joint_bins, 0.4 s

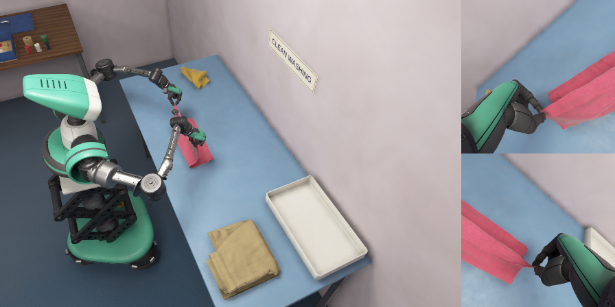R joints 97 50 -78 106 68 -84 55, 549 -159 969, -15 0 -99, 99 0 -15, 0, tips 10 45 121, 17 51 124, 6 45 63, -10 43 56, -22 42 51. L joints 94 50 -74 105 67 -85 53, 554 171 970, -15 -1 -99, -99 -1 15, 0, tips 16 -39 123, 17 -53 124, 7 -45 62, -10 -43 56, -22 -42 51. Torso joints 207. Base. Camera 190 -1274 2320, 28 57 -77, 91 -42 2

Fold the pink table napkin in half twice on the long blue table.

146 140 133 155 128 120 140 0 128 128 128 128 128 128 128 128 128 128 128 128 128 128 128 141 141 139 156 128 118 140 0 128 128 128 128 128 128 128 128 128 128 128 128 128 128 128 128 128 128 128
